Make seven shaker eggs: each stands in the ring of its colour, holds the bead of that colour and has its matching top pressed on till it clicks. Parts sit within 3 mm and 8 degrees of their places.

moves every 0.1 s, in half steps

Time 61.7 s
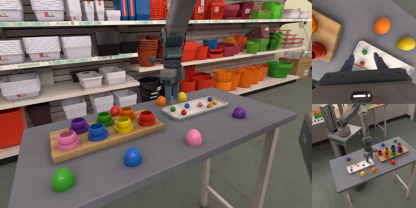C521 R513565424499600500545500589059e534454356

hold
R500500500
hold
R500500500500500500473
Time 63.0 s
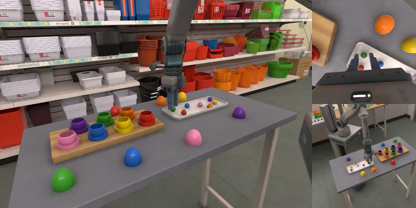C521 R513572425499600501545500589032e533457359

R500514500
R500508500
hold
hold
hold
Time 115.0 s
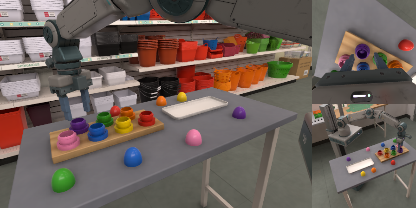C521 R438557385499600500545500589060e512483339

R535478573
R542488583
R544498587e513504545
R544506587
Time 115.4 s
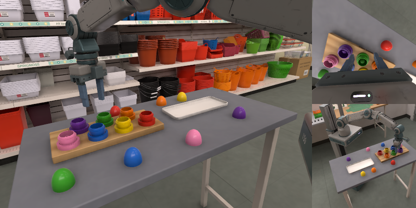C521 R446554400499600500545500589060e515481348

R540516581
R537522575
R530526560
R523526546
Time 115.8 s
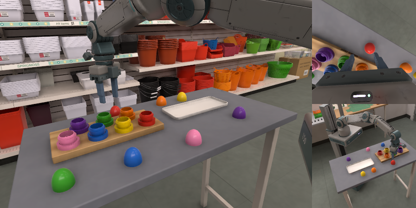C521 R455559418499600500545500589060e518485358

R514520529
R509512517
R504506506
hold
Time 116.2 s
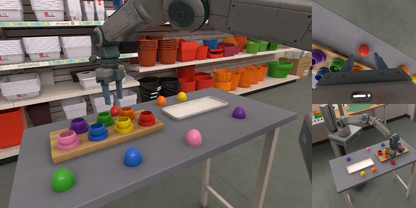C521 R457562422499600500545500589060e519487361

hold
R500500500
R500502500
R500518500
R500536500
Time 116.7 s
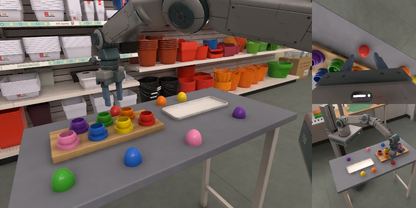C521 R457564422499600500545500589060e519488361

R500546500
R500542500
R502532500
R500520502
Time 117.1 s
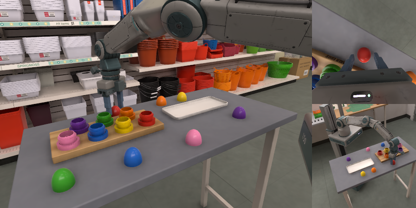C521 R457572422499600500545500589060e518492362

hold
R500502500
hold
hold
R500500500500500500479
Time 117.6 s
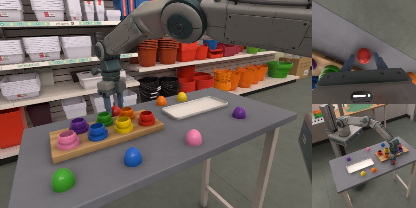C521 R457573422499600500545500589060e518493362

hold
hold
hold
R500498500
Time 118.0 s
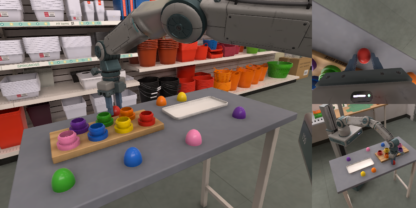C521 R457573422499600500545500589042e518493362

R500484500
R502464498
R509436493
R517416483e504428466
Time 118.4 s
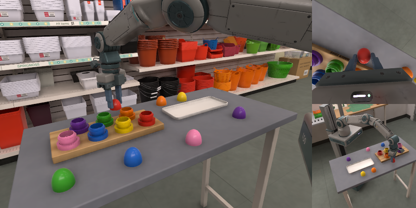C521 R458563421499600500545500589042e518488360

R539418465e506404442
R558436448
R573460435
R579482430
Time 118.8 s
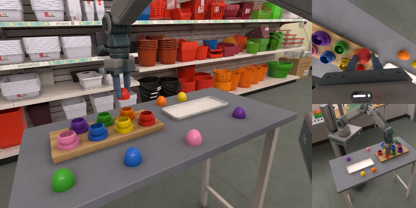C521 R470552410499600500545500589042e522466347

R582498428
R577506431
R566510443
R552512454e519468465
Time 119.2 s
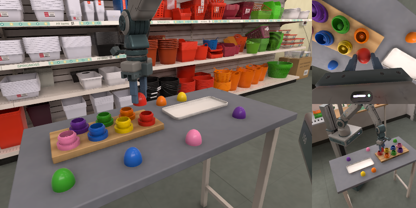C521 R485553396499600500545500589042e529450335

R534512468
R519508481
R511504493
hold
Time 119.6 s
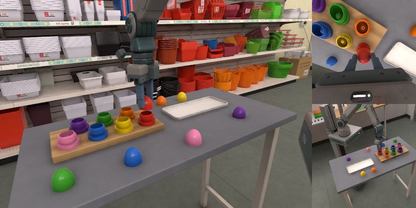C521 R490555393499600500545500589043e531448332

hold
hold
R500512500500500500490
R500522500
R500526500
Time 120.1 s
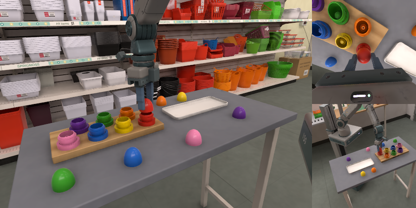C521 R489557392499600500545500589043e530449332

R500520500
R500516500
R500512500
R500512500
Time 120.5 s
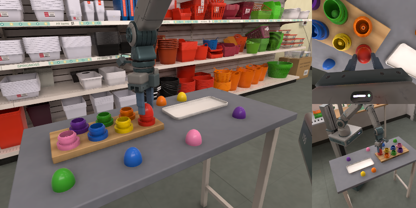C521 R489561392499600500545500589043e529450333

R500516500
R500524500
R500530500
R500530500
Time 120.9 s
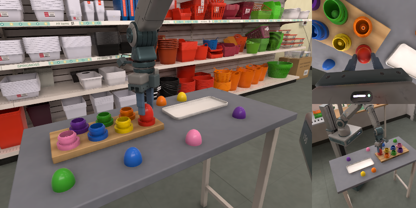C521 R489561393498600500545500589043e528450334

hold
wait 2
R500506500
R500486500
R500478500
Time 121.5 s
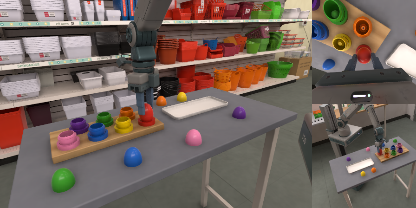C521 R489561393499600500545500589043e529450333

R502478498
hold
hold
R498500500
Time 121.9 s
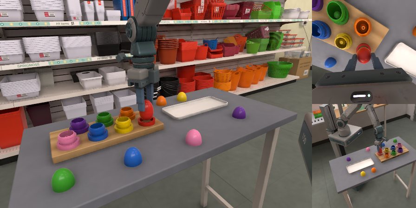C521 R489558392499600500545500589043e530449333

hold
hold
hold
R502510500
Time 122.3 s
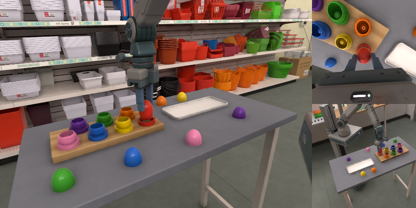C521 R489558392499600500545500589043e530449333

R500518500
R500518500
R500510498
R500504498
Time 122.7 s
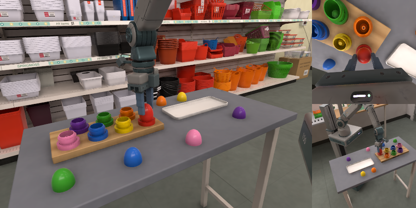C521 R489561392499600500545500589043e529450333

hold
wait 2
R500500500500500500517
hold
hold
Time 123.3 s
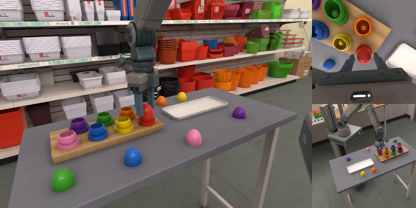C521 R489561392499600500545500589060e529450333

hold
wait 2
R500486500
R502470500e509488489
R513456493e517476481
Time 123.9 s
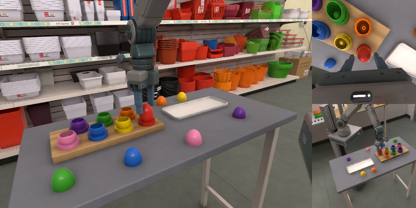C521 R489558392499600500545500589060e530449332

R527454484
R553462466
R576476453
R588492444
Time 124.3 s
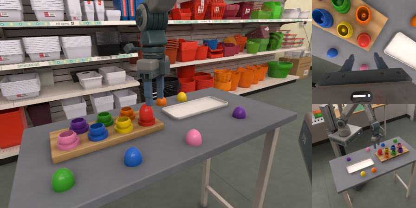C521 R499550386499600500545500589060e539439327

R590506444
R586524448
R578536452e527480490
R561544462e508494497
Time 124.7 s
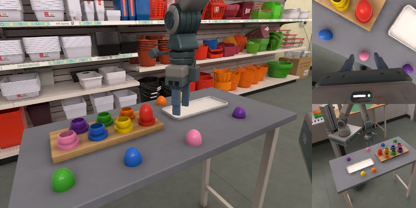C521 R516554376499600500545500589060e548431324

R542544473
R525534484
R515522491
R506510496
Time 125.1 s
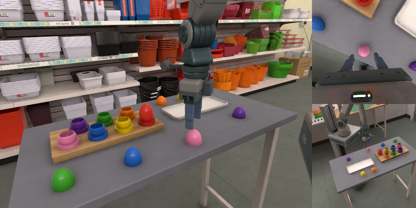C521 R524562370499600500545500589060e548432325

hold
R500500500
hold
R500504500
R500518500
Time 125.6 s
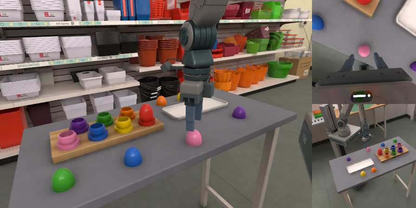C521 R524563370499600500545500589060e547432325

R500534500
R500544500
R502544500
R500532500
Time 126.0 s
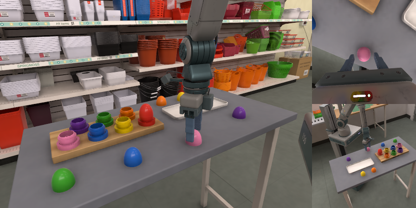C521 R524571370499600500545500589060e542436330

R500520500
R500510500
hold
hold
hold
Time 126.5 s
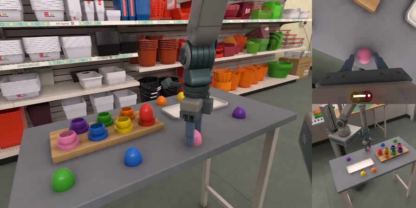C521 R524574370499600500545500589060e541438332

R500498500500500500479
hold
R500500500
hold
R500492500
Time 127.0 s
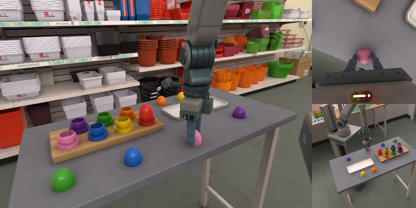C521 R524574370499600500545500589042e541438332

R500478500
R494454500
R482428499
R462418497
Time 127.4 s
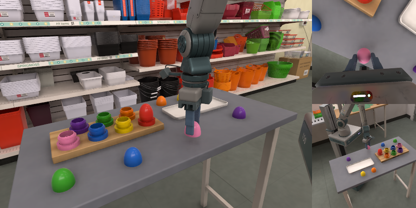C521 R522564370499600500545500589042e546433326

R438428493e514488451
R416450492e489506459
R400472491e468522472
R396486490e455532481
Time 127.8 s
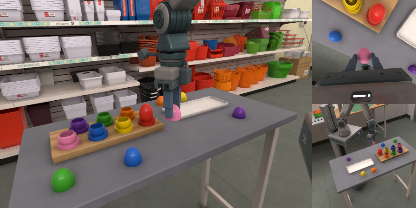C521 R506553368500600500545500589042e545433318

R394496490e451540484
R395500488
R395502488
R394500490
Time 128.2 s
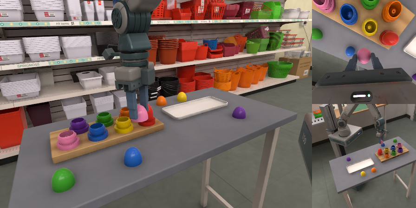C521 R484552366500600500545500589042e534442315

R394500490
R396502490
R396504490e450562502
R397506488
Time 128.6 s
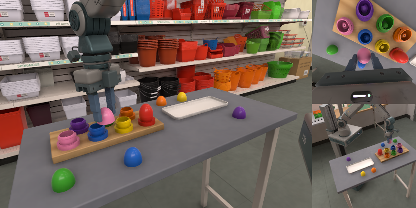C521 R462552364500600500545500589042e524455316

R399508489
R410510491
R426510495
R446508496
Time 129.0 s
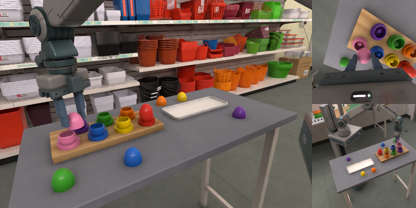C521 R443554362500600500545500589042e515469320

R466506496
R482504499
hold
hold
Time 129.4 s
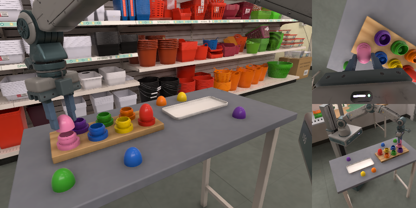C521 R438555362500600500545500589043e513474322

hold
hold
hold
R500510500500500500490
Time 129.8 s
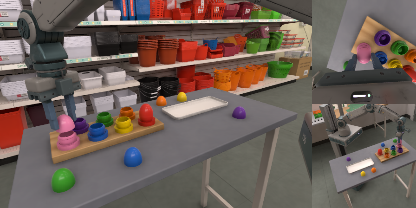C521 R438555362499600500545500589043e513474322

R500520500
R500526500
R500522500
R502516500
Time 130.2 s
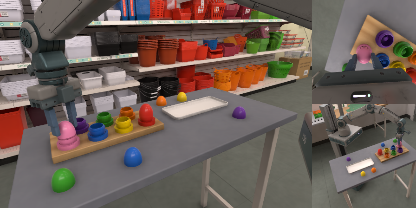C521 R438559362499600500545500589043e512476322

R500512500
R500512500
R500518500
R500524500
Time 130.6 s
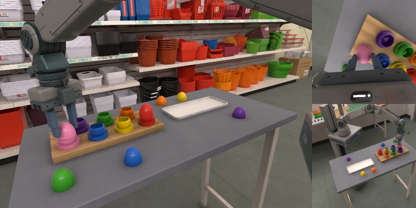C521 R438560362499600500545500589043e512476322

R500530500
R500532500
hold
hold
R502506500
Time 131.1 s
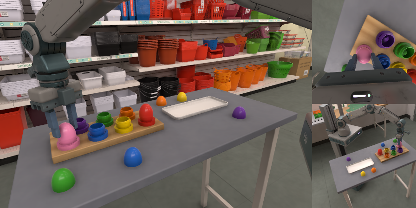C521 R437561362498600500545500589043e512477322

R502486500
R500478500e502494494
R500478500
hold
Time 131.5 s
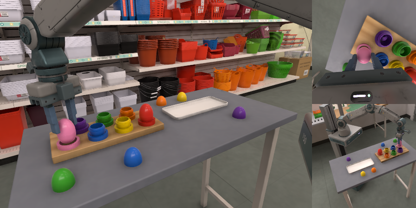C521 R438558362499600500545500589043e512475321

R500498500
hold
hold
hold
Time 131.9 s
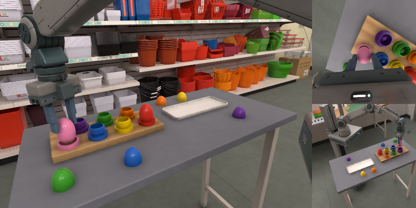C521 R438557362499600500545500589043e512475321

R500510502
R500518502
R500518500
R500510500
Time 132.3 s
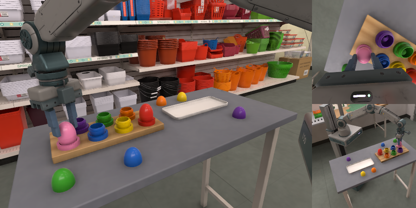C521 R438560362500600500545500589043e512476322

R500504500
hold
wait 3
R500500500500500500517
hold
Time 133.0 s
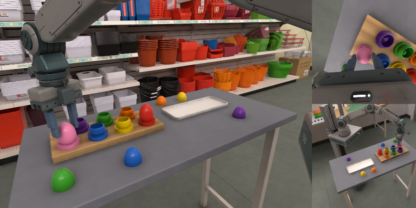C521 R438561362499600500545500589047e512477322

hold
hold
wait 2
R500486500
R500470498
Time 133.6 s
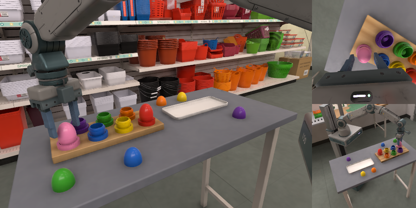C521 R437559362499600500545500589060e512476322

R503452490
R508446478
R515454453
R523472430
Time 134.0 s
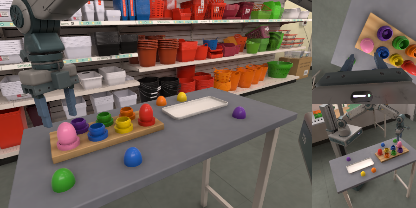C521 R439550357499600500545500589060e515469318

R529490410
R531504406
R528522416e521480437
R523540432
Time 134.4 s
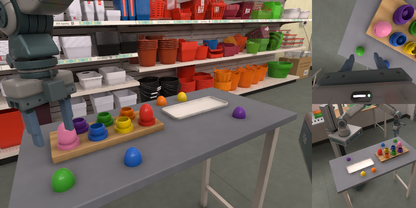C521 R445550338499600500545500589060e521461304

R515552453
R508552475
R505540492
R502526498
